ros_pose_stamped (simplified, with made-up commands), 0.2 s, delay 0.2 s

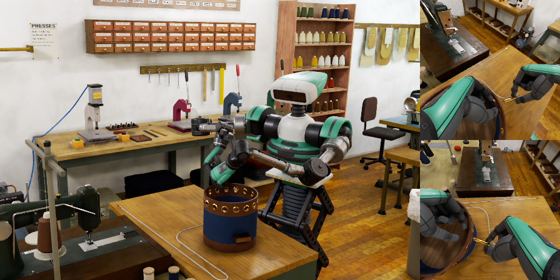R 476 -118 1062, 3 52 -86, 71 -62 -35, 0, tips 15 37 124, 16 56 125, 7 45 63, -10 43 56, -22 42 51. L 529 -58 1076, -59 -28 -76, -71 63 32, 8, tips 15 -30 125, 15 -63 126, 6 -44 74, -10 -40 66, -22 -39 59. Base. Camera 1899 1003 1708, -75 -61 -25, -64 77 2
right_pose: {position: {x: 0.4756, y: -0.1183, z: 1.0625}, orientation: {x: -0.892, y: -0.364, z: -0.117, w: 0.242}}
right_gripper: {position: 0.0000}
right_thumb: {thumb_x: 0.0150, thumb_y: 0.0367, thumb_z: 0.1241}
right_index: {index_x: 0.0163, index_y: 0.0559, index_z: 0.1254}
right_middle: {middle_x: 0.0067, middle_y: 0.0447, middle_z: 0.0631}
right_ring: {ring_x: -0.0100, ring_y: 0.0430, ring_z: 0.0558}
right_little: {little_x: -0.0219, little_y: 0.0418, little_z: 0.0508}
left_pose: {position: {x: 0.5290, y: -0.0582, z: 1.0756}, orientation: {x: 0.429, y: -0.834, z: -0.011, w: 0.346}}
left_gripper: {position: 0.0080}
left_thumb: {thumb_x: 0.0154, thumb_y: -0.0304, thumb_z: 0.1247}
left_index: {index_x: 0.0153, index_y: -0.0633, index_z: 0.1256}
left_middle: {middle_x: 0.0061, middle_y: -0.0435, middle_z: 0.0741}
left_ring: {ring_x: -0.0099, ring_y: -0.0398, ring_z: 0.0658}
left_little: {little_x: -0.0215, little_y: -0.0388, little_z: 0.0594}
base: {forward: 0.0000, left: 0.0000, turn_left: 0.000}

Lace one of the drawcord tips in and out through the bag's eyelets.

right_pose: {position: {x: 0.4629, y: -0.1064, z: 1.0408}, orientation: {x: -0.874, y: -0.406, z: -0.083, w: 0.253}}
right_gripper: {position: 0.0006}
right_thumb: {thumb_x: 0.0162, thumb_y: 0.0463, thumb_z: 0.1212}
right_index: {index_x: 0.0178, index_y: 0.0463, index_z: 0.1221}
right_middle: {middle_x: 0.0067, middle_y: 0.0449, middle_z: 0.0635}
right_ring: {ring_x: -0.0101, ring_y: 0.0432, ring_z: 0.0557}
right_little: {little_x: -0.0212, little_y: 0.0410, little_z: 0.0515}
left_pose: {position: {x: 0.5200, y: -0.0393, z: 1.0438}, orientation: {x: 0.490, y: -0.733, z: -0.093, w: 0.462}}
left_gripper: {position: 0.0083}
left_thumb: {thumb_x: 0.0154, thumb_y: -0.0302, thumb_z: 0.1247}
left_index: {index_x: 0.0151, index_y: -0.0631, index_z: 0.1256}
left_middle: {middle_x: 0.0063, middle_y: -0.0436, middle_z: 0.0744}
left_little: {little_x: -0.0211, little_y: -0.0393, little_z: 0.0591}
base: {forward: -0.0001, left: 0.0001, turn_left: 0.000}
